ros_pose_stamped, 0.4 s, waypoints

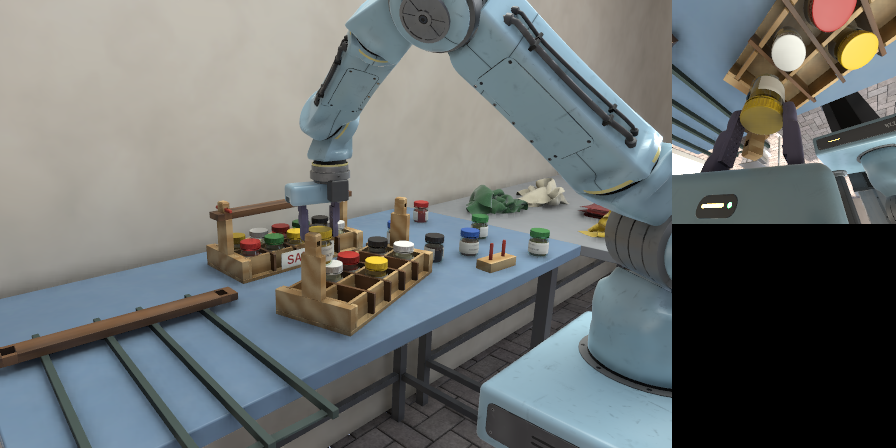R 532 150 148, -1 -1 -100, -30 -95 1, 44. Base. Camera -93 696 383, 72 -64 -26, -67 -75 0
pose: {position: {x: 0.5318, y: 0.1499, z: 0.1478}, orientation: {x: 0.988, y: -0.154, z: -0.004, w: 0.005}}
gripper: {position: 0.0439}
base: {forward: 0.0000, left: 0.0000, turn_left: 0.000}

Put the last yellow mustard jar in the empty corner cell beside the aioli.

pose: {position: {x: 0.5348, y: 0.1649, z: 0.1162}, orientation: {x: 0.992, y: -0.129, z: -0.005, w: 0.001}}
gripper: {position: 0.0344}
